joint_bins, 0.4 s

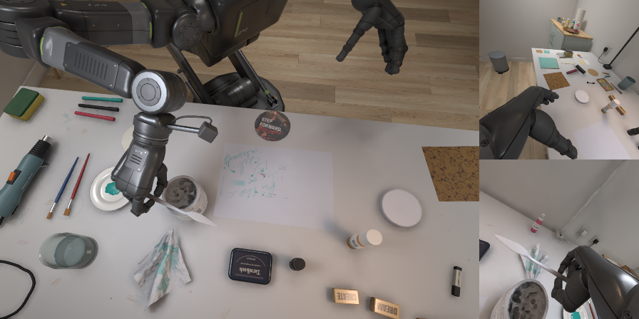R joints 27 116 2 121 -114 87 -84, 468 -513 888, 12 -21 -97, 44 -86 24, 1, tips 17 35 106, 19 57 107, 6 44 65, -10 41 58, -22 41 52. L joints 135 28 -78 122 -110 97 -26, 517 10 969, 42 -60 -68, -72 -68 15, 96, tips 15 12 123, 21 -106 124, 4 -106 125, -13 -107 122, -28 -104 102. Torso joints 81. Camera 689 -434 1381, -35 21 -91, 59 80 -4

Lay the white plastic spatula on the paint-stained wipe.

166 105 68 103 92 57 74 0 128 128 128 128 128 128 128 128 128 128 128 128 128 128 128 128 128 128 128 128 128 128 255 128 128 128 128 128 128 128 128 128 128 128 128 128 128 128 128
